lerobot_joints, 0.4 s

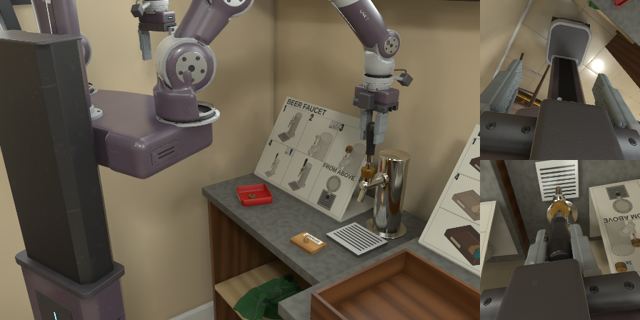R joints 37 34 26 76 0 44 163, 427 -463 296, 0 0 -100, 35 94 0, 30. L joints -15 -3 6 126 0 51 15, 321 121 461, 0 0 -100, 0 -100 0, 94. Torso joints 891. Base. Camera -603 -763 674, 76 51 -39, 55 -83 -2
{"right_j1.pos": 36.8, "right_j2.pos": 34.4, "right_j3.pos": 26.0, "right_j4.pos": 76.2, "right_j5.pos": 0.0, "right_j6.pos": 43.6, "right_j7.pos": 163.5, "right_grip.pos": 32, "left_j1.pos": -14.6, "left_j2.pos": -2.8, "left_j3.pos": 5.9, "left_j4.pos": 126.1, "left_j5.pos": -0.1, "left_j6.pos": 50.6, "left_j7.pos": 14.6, "left_grip.pos": 100, "t1.pos": 890.7, "forward.pos": 0.0, "left.pos": 0.0, "turn_left.pos": 0.0}

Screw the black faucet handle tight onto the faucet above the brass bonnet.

{"right_j1.pos": 36.8, "right_j2.pos": 34.4, "right_j3.pos": 25.9, "right_j4.pos": 76.2, "right_j5.pos": 0.0, "right_j6.pos": 43.8, "right_j7.pos": 163.4, "right_grip.pos": 46, "left_j1.pos": -14.5, "left_j2.pos": -2.8, "left_j3.pos": 5.9, "left_j4.pos": 126.1, "left_j5.pos": -0.1, "left_j6.pos": 50.5, "left_j7.pos": 14.6, "left_grip.pos": 100, "t1.pos": 890.8, "forward.pos": 0.0, "left.pos": 0.1, "turn_left.pos": 0.0}
